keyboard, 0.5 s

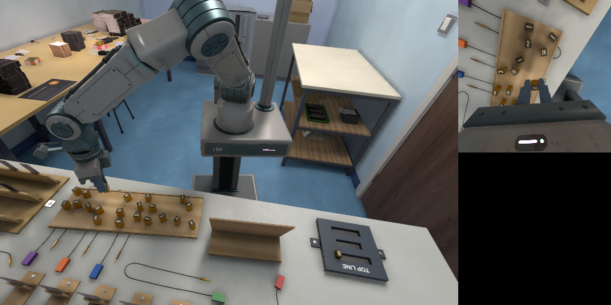R -335 509 404, -1 100 1, -35 -1 94, 16. Base. Camera 1381, 4 66 75, 100 -6 0

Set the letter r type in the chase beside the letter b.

> d135 r8 s17 i1 q29 j1 x16
